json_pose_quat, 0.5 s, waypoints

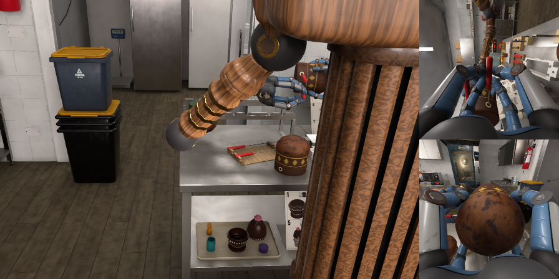R 744 -106 333, 21 98 0, 70 -15 -70, 125, tips 0 -71 179, 73 2 179, -1 73 179, -71 2 179. L 605 -16 301, -21 -98 -6, -69 19 -70, 22, tips 0 22 178, 20 -1 178, 1 -20 178, -20 1 178. Base. Camera -732 461 697, 91 -8 -41, -7 -100 3
{"right": {"position": [0.744, -0.106, 0.333], "rotation": [0.619, -0.678, -0.203, -0.340], "gripper": 0.125, "thumb": [0.000, -0.071, 0.179], "index": [0.073, 0.002, 0.179], "middle": [-0.001, 0.073, 0.179], "ring": [-0.071, 0.002, 0.179]}, "left": {"position": [0.605, -0.016, 0.301], "rotation": [0.329, 0.209, -0.696, 0.602], "gripper": 0.022, "thumb": [0.000, 0.022, 0.178], "index": [0.020, -0.001, 0.178], "middle": [0.001, -0.020, 0.178], "ring": [-0.020, 0.001, 0.178]}, "base": [0.000, 0.000, 0.000]}

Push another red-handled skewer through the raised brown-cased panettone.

{"right": {"position": [0.743, -0.106, 0.334], "gripper": 0.109, "thumb": [-0.001, -0.067, 0.178], "index": [0.065, 0.003, 0.179], "middle": [-0.001, 0.059, 0.178], "ring": [-0.059, 0.004, 0.178]}, "left": {"position": [0.654, -0.027, 0.302], "rotation": [0.325, 0.214, -0.695, 0.605], "gripper": 0.007, "thumb": [0.000, 0.019, 0.177], "index": [0.016, 0.000, 0.176], "middle": [-0.003, -0.017, 0.176], "ring": [-0.015, -0.003, 0.176]}, "base": [0.000, 0.000, 0.001]}
